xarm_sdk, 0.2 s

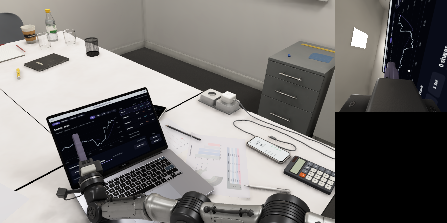R 646 -479 138, 43 -81 40, 20 -35 -92, 0. Camera 371 247 694, -1 -85 -53, -100 0 1
arm.set_servo_cartesian([646.3, -478.6, 138.4, -66.6, 0.7, -152.1])
arm.set_gripper_position(0)

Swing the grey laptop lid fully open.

arm.set_servo_cartesian([650.9, -481.4, 111.4, -71.5, -0.1, -151.6])
